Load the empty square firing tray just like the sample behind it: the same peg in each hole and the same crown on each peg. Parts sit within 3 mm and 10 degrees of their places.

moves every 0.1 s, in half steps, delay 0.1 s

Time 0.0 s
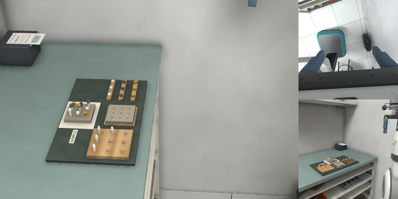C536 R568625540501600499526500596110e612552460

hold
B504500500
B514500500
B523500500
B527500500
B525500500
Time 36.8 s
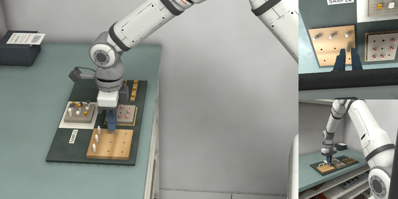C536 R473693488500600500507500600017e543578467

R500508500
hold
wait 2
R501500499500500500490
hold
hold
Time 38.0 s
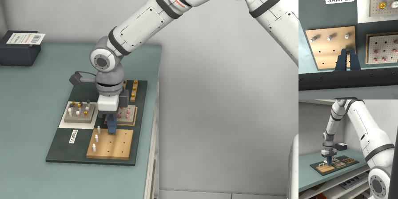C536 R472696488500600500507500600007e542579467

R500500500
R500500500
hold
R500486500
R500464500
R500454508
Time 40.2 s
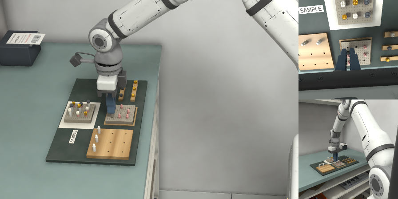C536 R471693505500600500507500600007e542582475

R500512500
R499512501
hold
R500502500
hold
hold
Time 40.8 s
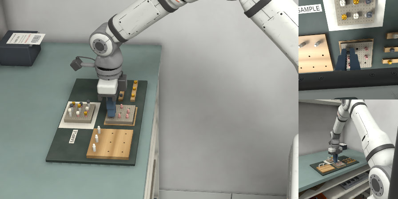C536 R471695505500600500507500600007e541583476

R500500500500500500505
hold
hold
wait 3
R501482499
R500466497
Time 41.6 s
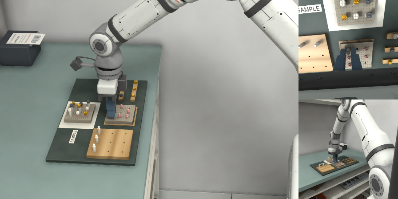C536 R471695505500600500507500600012e541583476

R492466485
R486476468
R477488451
R473496441
R474508443
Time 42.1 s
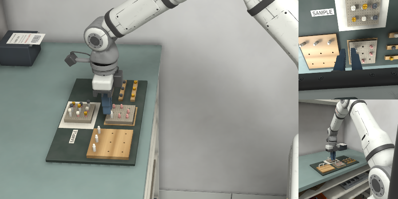C536 R468689499500600500507500600012e542580472

R479516453
R488512472
R495504490
hold
hold
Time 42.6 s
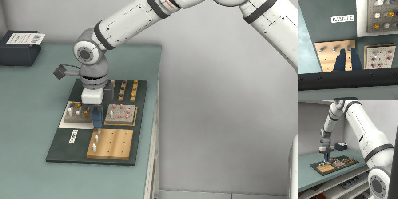C536 R463691489500600500507500600012e538582467

R501512501500500500505
R503522503
R501522501
R500516500
hold
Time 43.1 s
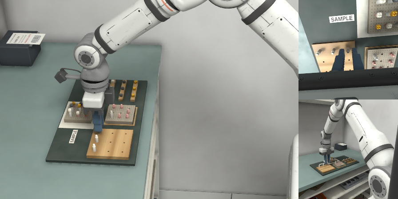C536 R463694489500600500507500600017e537584468

R500502500
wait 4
R500500500500500500490
hold
hold
hold
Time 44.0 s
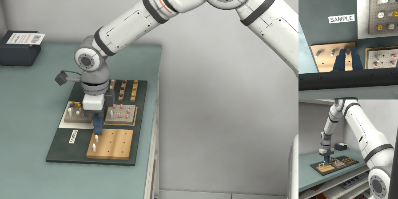C536 R463696489500600500507500600009e537584468

hold
hold
R500498500500500500497
hold
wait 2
R501476499
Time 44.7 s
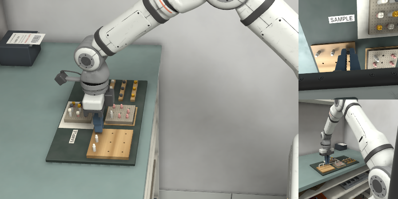C536 R463696489500600500507500600007e537584468

R503454503
R508452521
R514464543
R522480564
R527494574
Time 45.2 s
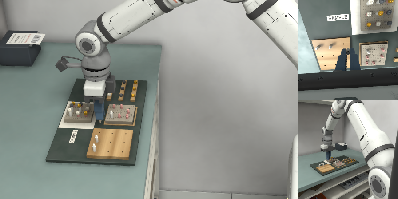C536 R465687494500600500507500600007e541580469

R528504573
R522512562
R514522538
R506528517
R502520504
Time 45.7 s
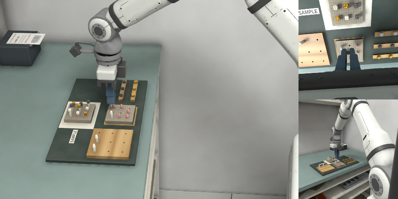C536 R471688510500600500507500600007e543581477

hold
R501500499
hold
hold
R500504500
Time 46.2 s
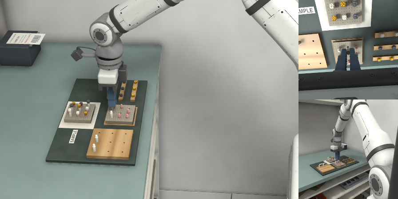C536 R471691511500600500507500600007e542582478

R500510500
R500514500
R500514500
R501512499
R501512499
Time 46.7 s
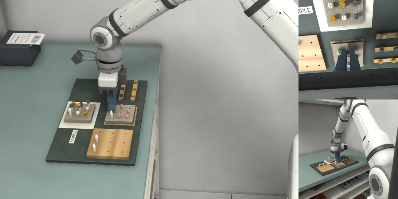C536 R471694511500600500507500600007e541583478

hold
hold
hold
R500500500500500500505
hold
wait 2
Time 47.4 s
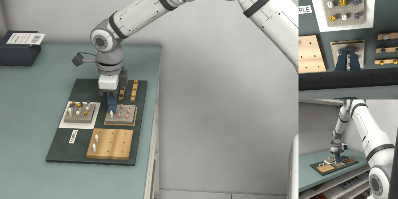C536 R471695511500600500507500600010e541584479

hold
hold
R500482500
R500466497
R495466479
R489476457
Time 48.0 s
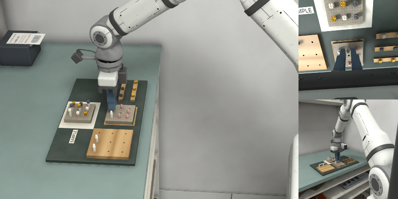C536 R471692511500600500507500600012e542583478

R482484434
R479492420
R477498416
R476504417
R478512424
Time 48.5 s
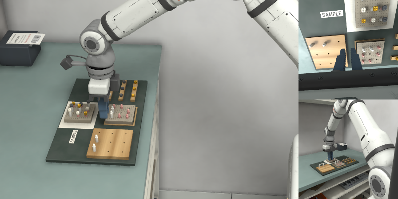C536 R466688493501600501507499600012e541580469

R482518437
R490512464499500501500
hold
hold
R500500500
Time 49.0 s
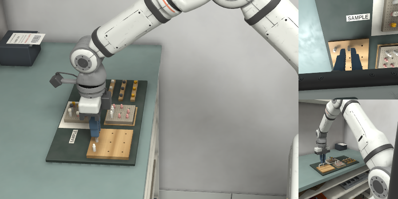C536 R462691480500600500507500600012e538581463

R500502500500500500505
R501512501
R503522503
R501522501
R500516500
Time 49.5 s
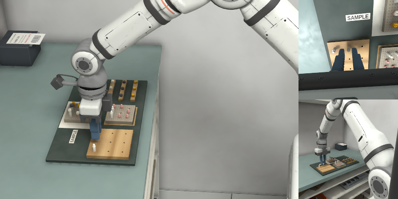C536 R463693480500600500507500600017e538582463

hold
hold
R500500500
hold
R500500500500500500490
hold
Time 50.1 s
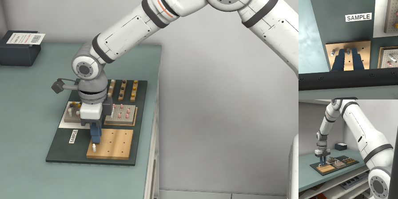C536 R463696480500600500507500600017e537583463

hold
hold
hold
R501500501500500500497
hold
hold
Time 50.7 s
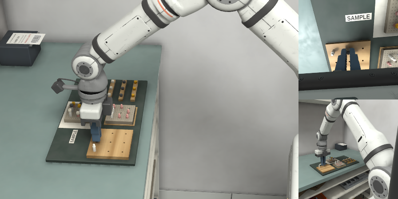C536 R463696480500600500507500600007e537583464

hold
R500476500
R503454503
R511450521
R520462540
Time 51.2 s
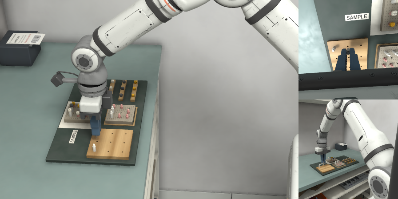C536 R463689481500600500507500600007e539581463

R528478561
R535490574
R538498582
R537504581
R534508572
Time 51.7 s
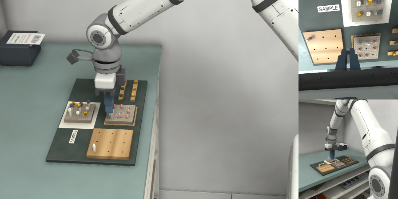C536 R472686499500600500507500600007e545577471

R529512560
R517522538
R508528515
R503520503
R501508501
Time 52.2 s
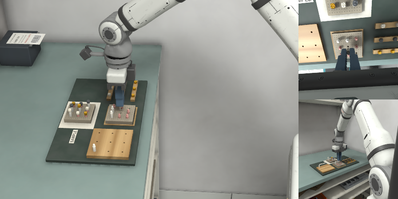C536 R477691510500600500507500600007e546579477

hold
hold
R499504499
R500508497
R501512499
R500514500
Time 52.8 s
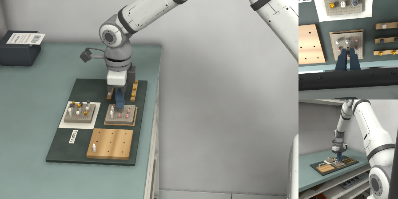C536 R477692510500600500507500600007e545580478

R500514500
R500510500
R500506500
hold
hold
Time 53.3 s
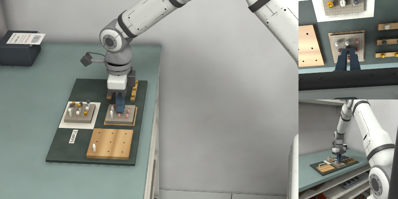C536 R477695510500600500507500600007e544581478

R500502500500500500505
hold
hold
hold
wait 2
R500480500
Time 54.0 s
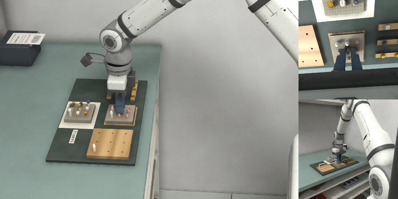C536 R477696510500600500507500600012e544581478

R500464497
R494464478
R483476457
R475486436
R471490423
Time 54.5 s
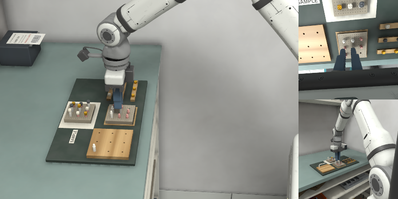C536 R475689506500600500507500600012e546578475

R470494417
R469500416
R469504416
R469506419
R472512427
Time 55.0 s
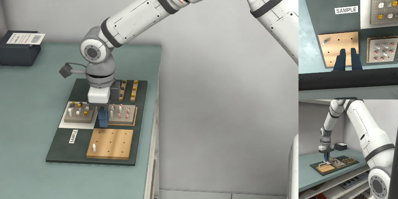C536 R467688484500600501507499600012e542578464

R478516438
R487512464
R495502487
hold
hold
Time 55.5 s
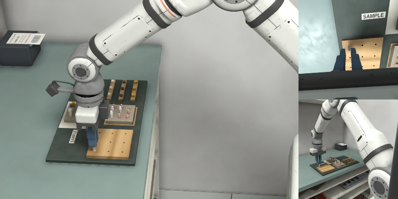C536 R462691471500600501507499600012e538580458

R500512503500500500505
R502524504
R500524503
R500516500
hold
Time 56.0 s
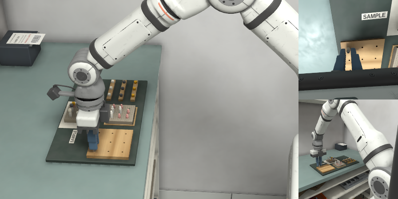C536 R462695471500600500507500600012e537582459

R501502501
hold
R500500500
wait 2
R500500500500500500490
hold
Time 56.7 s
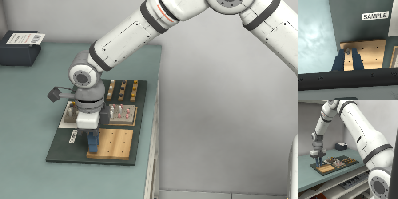C536 R462696471500600500507500600017e536583459

hold
hold
hold
R500498500500500500497
hold
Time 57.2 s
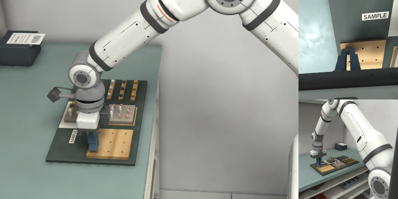C536 R462696471500600500507500600007e536583459

hold
hold
R500476500
R503454503
R512452522
R521464547
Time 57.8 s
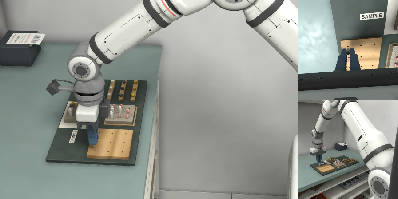C536 R462689472500600500507500600007e538580459

R532476571
R541488585
R544496591
R543500592
R543502592
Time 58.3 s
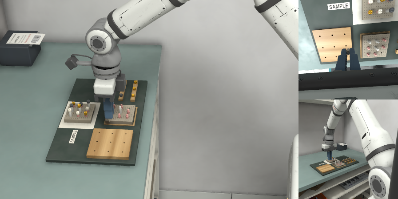C536 R472685493500600500507500600007e545576467

R543504589
R539508581
R532512568
R520522543
R509530517
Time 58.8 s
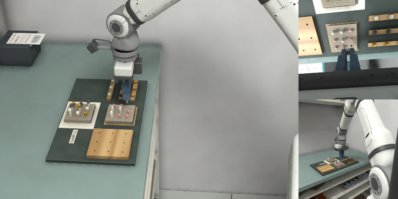C536 R482687514500600500507500600007e550576478

R503522503
hold
hold
hold
hold
hold
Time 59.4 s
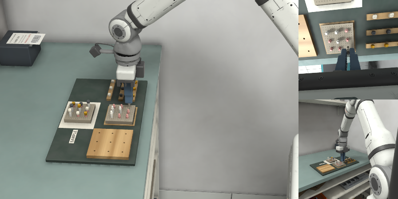C536 R483691515500600500507500600007e549577480

R500504500
R500510500
R500514500
R500514500
R500512500
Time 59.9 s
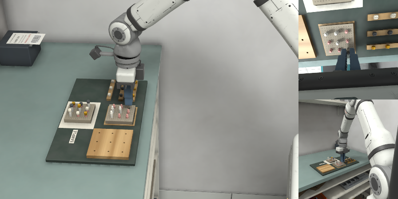C536 R482693515500600500507500600007e548578480

R500512500
hold
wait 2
R500500500500500500505
hold
hold
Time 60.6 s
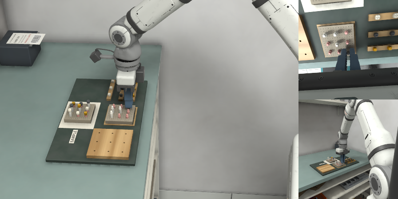C536 R482695515500600500507500600007e547579481

hold
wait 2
R500482500
R501466501500498500500
R503470514500490500500
R505484527500480500500
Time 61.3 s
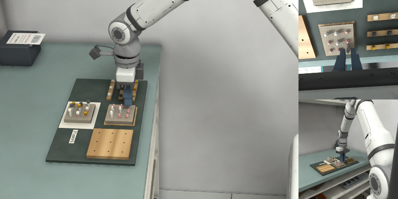C536 R482692515500600500507500600012e548578480

R504490534500474500500
R504490534500474500500
R507498537500474500500
R507508539501474499500
R507510542501474499500
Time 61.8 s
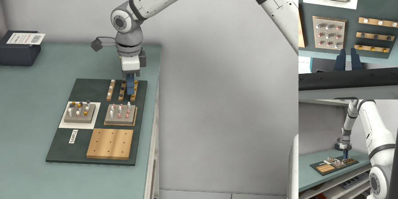C536 R484689524500600500485500599012e550578484

R507508537500476500500
R505504524500486500500
hold
hold
hold
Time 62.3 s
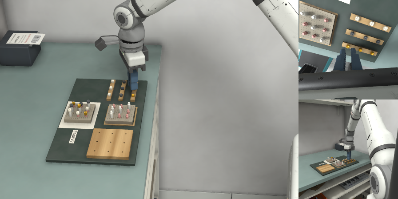C536 R485691532501600500469500595012e549581488

R500518500501500501505
R499536499
R499538499
R500524500
R501512499
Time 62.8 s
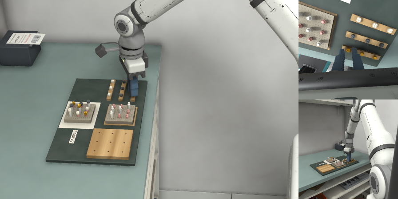C536 R485697531500600500469500595017e547583489

hold
hold
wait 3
R500500500500500500490
hold
hold
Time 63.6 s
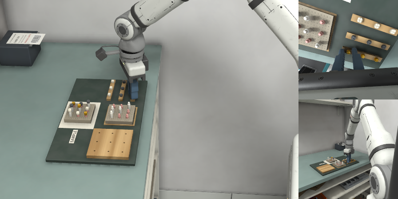C536 R485698531500600500469500595017e547584489

hold
R501498501
hold
R500498500500500500497
hold
R500500500
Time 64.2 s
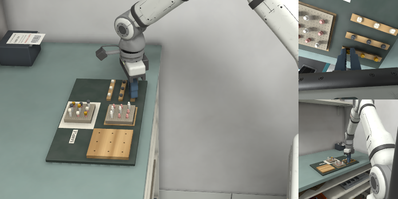C536 R485698531500600500469500595009e547584489

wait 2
R500482500
R497464497
R487460485
R476466470499502499500
R462480456
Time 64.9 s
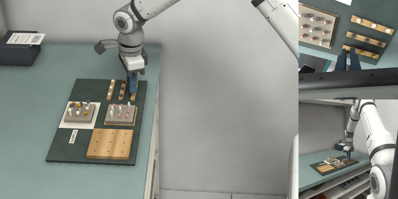C536 R484692530500600501469499595009e548582487

R456494448500502500500
R456506448
R462510456499502501500
R476512472499502501500
R491512489500502500500
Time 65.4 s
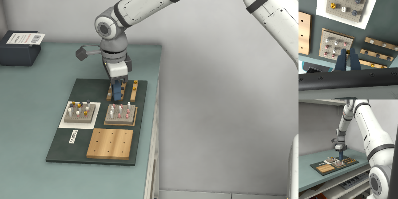C536 R473691518500600500471500596009e543583481

R497508497500502500500
R500502500
hold
hold
R500502500
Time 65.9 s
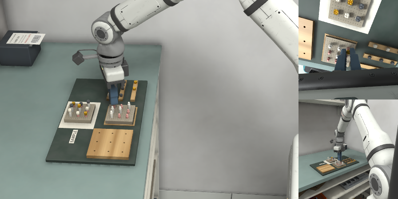C536 R472693516500600500472500596009e542584481

R500506500
R500512500
R500514500
R500510500
hold
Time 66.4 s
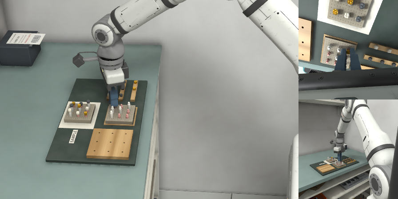C536 R471695516500600500472500596009e541585481

hold
R500500500500500500504
hold
hold
hold
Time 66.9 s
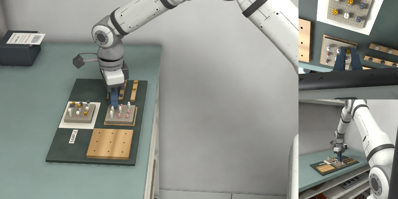C536 R471695516500600500472500596013e541585481

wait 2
R503482500
R500464503
R495464517500498500500
R491476533
R486490550500498500500
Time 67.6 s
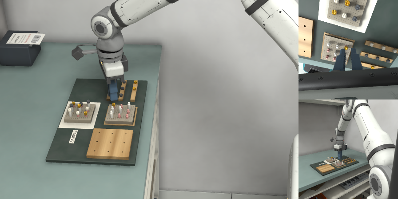C536 R471689519500600500471500596013e542584481

R485496560500496500500
R485508560
R486516550500498500500
R492512529
hold
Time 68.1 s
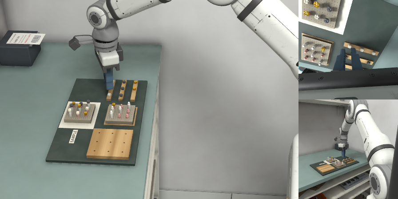C536 R467691533501600500469501595013e539592489

hold
hold
R500520500500500500504
R500536500
R500536500
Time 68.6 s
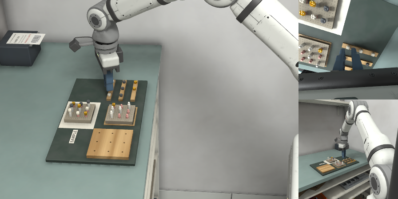C536 R467693533501600500469500595017e538593490

R501524499
R501512499
hold
hold
hold
R500500500501500501490
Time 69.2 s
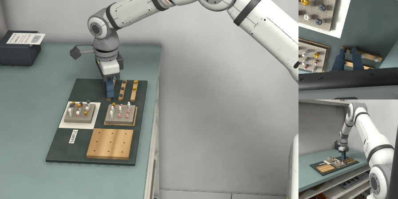C536 R467698533500600500469500595017e537596491

R500500500
hold
hold
hold
hold
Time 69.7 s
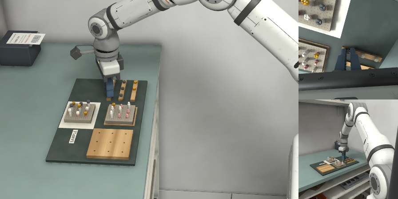C536 R467698533500600500469500595009e537595490

R500498500500500500497
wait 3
R500482500
R503466497
R508460480
R513464460
